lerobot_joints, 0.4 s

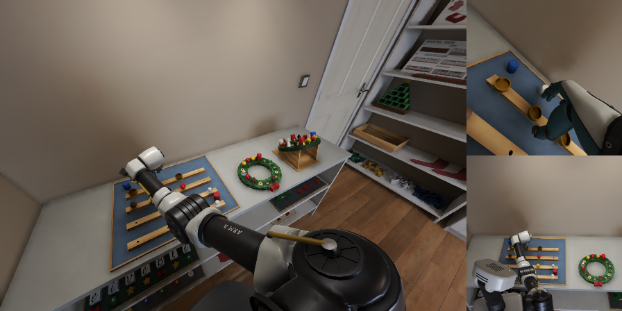R joints 57 -10 38 -14 -57 14, 720 -129 892, 0 0 -100, 100 -6 0, 63, tips 15 8 124, 23 85 125, 6 86 125, -10 40 66, -21 39 59. Torso joints 359. Base. Camera 72 -60 1473, 58 -53 -62, -66 -75 2
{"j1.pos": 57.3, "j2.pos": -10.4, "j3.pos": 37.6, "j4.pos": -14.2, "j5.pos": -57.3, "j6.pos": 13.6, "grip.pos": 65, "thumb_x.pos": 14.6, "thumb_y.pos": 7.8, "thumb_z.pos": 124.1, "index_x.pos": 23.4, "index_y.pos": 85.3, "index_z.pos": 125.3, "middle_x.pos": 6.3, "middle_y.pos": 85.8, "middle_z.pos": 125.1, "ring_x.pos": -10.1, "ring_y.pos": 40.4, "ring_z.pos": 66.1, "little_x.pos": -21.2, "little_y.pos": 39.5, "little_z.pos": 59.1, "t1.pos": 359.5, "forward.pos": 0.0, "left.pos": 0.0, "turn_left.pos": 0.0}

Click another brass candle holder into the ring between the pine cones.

{"j1.pos": 57.8, "j2.pos": -10.0, "j3.pos": 31.1, "j4.pos": -14.9, "j5.pos": -51.4, "j6.pos": 15.2, "grip.pos": 27, "thumb_x.pos": 14.6, "thumb_y.pos": 26.1, "thumb_z.pos": 124.1, "index_x.pos": 23.4, "index_y.pos": 64.6, "index_z.pos": 125.3, "middle_x.pos": 6.4, "middle_y.pos": 65.7, "middle_z.pos": 125.0, "ring_x.pos": -10.2, "ring_y.pos": 40.4, "ring_z.pos": 66.1, "little_x.pos": -20.8, "little_y.pos": 39.5, "little_z.pos": 59.3, "t1.pos": 359.4, "forward.pos": 0.1, "left.pos": -0.1, "turn_left.pos": 0.0}
